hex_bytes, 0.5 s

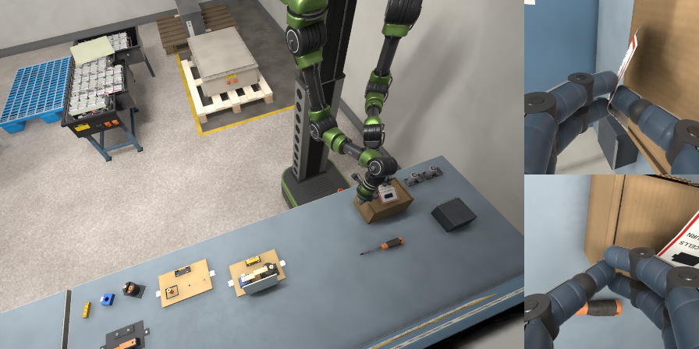R 377 1008 564, 27 94 20, 77 -34 55, 0, tips 0 -6 145, 12 4 146, -12 3 146. L 479 1022 648, 31 41 -86, -13 91 38, 0, tips 0 8 145, 12 -4 146, -12 -6 146. Base. Camera 1196, -6 82 58, 100 7 0

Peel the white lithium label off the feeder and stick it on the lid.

6A3A7EA267ED7EB7FCFFF8008008008008008008008008007CA92487467D7EB7ECFFF800800800800800800800800800800800800
